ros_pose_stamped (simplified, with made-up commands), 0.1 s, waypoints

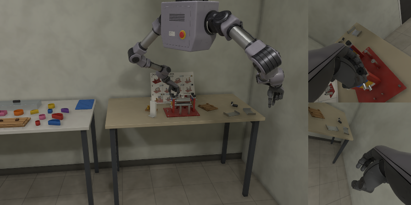R 321 -385 312, 0 0 -100, 94 34 0, 36, tips 15 21 125, 23 72 126, 5 72 125, -11 40 66, -27 38 59. L 272 409 162, 0 1 -100, -82 57 1, 18, tips 16 -30 124, 22 -63 126, 5 -63 125, -12 -43 56, -28 -40 50. Base. Camera -1059 -1083 822, 57 75 -34, 80 -60 0
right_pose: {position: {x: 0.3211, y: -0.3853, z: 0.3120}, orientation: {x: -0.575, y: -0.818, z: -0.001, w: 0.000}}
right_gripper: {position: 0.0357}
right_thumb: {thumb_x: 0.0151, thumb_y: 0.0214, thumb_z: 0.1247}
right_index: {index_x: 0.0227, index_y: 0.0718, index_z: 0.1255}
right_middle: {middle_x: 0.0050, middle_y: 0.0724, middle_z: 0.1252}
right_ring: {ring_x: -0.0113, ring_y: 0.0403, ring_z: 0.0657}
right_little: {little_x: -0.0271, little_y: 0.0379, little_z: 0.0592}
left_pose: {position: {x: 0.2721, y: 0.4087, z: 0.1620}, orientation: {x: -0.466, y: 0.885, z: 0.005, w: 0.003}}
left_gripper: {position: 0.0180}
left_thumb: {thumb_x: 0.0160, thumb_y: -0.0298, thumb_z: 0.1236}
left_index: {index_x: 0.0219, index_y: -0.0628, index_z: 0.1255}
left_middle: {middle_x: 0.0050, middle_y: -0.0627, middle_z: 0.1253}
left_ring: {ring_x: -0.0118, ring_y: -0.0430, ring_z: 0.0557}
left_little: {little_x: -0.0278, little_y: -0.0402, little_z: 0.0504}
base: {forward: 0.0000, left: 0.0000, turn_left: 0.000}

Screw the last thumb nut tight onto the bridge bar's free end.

right_pose: {position: {x: 0.3207, y: -0.3859, z: 0.3121}, orientation: {x: -0.576, y: -0.817, z: -0.001, w: -0.001}}
right_gripper: {position: 0.0359}
right_thumb: {thumb_x: 0.0152, thumb_y: 0.0214, thumb_z: 0.1247}
right_index: {index_x: 0.0228, index_y: 0.0718, index_z: 0.1255}
right_middle: {middle_x: 0.0050, middle_y: 0.0722, middle_z: 0.1251}
right_ring: {ring_x: -0.0115, ring_y: 0.0402, ring_z: 0.0658}
right_little: {little_x: -0.0272, little_y: 0.0378, little_z: 0.0593}
left_pose: {position: {x: 0.2715, y: 0.4097, z: 0.1629}, orientation: {x: -0.149, y: 0.989, z: 0.001, w: -0.002}}
left_gripper: {position: 0.0043}
left_thumb: {thumb_x: 0.0172, thumb_y: -0.0438, thumb_z: 0.1196}
left_index: {index_x: 0.0209, index_y: -0.0546, index_z: 0.1228}
left_middle: {middle_x: 0.0050, middle_y: -0.0555, middle_z: 0.1226}
left_ring: {ring_x: -0.0117, ring_y: -0.0430, ring_z: 0.0558}
left_little: {little_x: -0.0274, little_y: -0.0395, little_z: 0.0509}
base: {forward: 0.0000, left: 0.0005, turn_left: 0.000}
